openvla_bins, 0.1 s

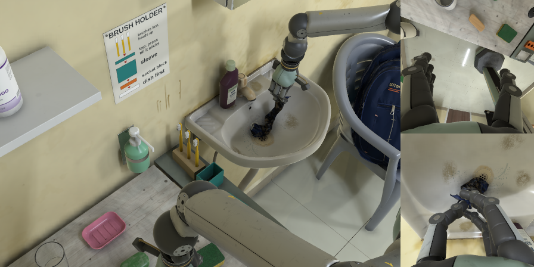R 283 -132 1615, -6 62 78, -71 52 -47, 0, tips 0 -6 143, 23 -5 144, 0 11 149, -23 -5 144. L -44 320 944, -1 66 75, 53 -63 57, 126, tips 0 76 145, 23 -74 147, 0 -74 147, -23 -74 147. Base. Camera 1259, 1 -66 -75

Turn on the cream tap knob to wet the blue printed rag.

128 128 128 128 128 128 0 128 128 128 128 128 128 128 128 128 128 128 128 128 128 128 128 128 128 255 128 128 128 128 128 128 128 128 128 128 128 128 128 128 128
